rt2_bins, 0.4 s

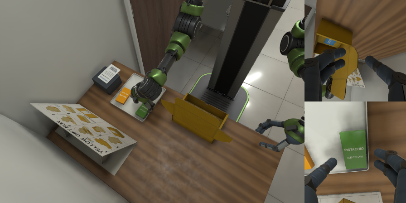R 619 -258 67, 0 0 -100, 2 100 0, 67, tips 0 -43 146, 12 42 147, -12 42 146. L 536 272 199, 30 -58 -75, 89 46 0, 35, tips 0 27 145, 12 -25 146, -12 -26 147. Base. Camera 930 103 979, -34 -32 -88, -55 83 -9

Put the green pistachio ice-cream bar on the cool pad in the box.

0 128 124 109 128 127 130 118 128 128 128 128 128 128 128 128 128 128 128 128 128 128 128 184 128 128 128 128 128 128 128 128 128 128 128 128
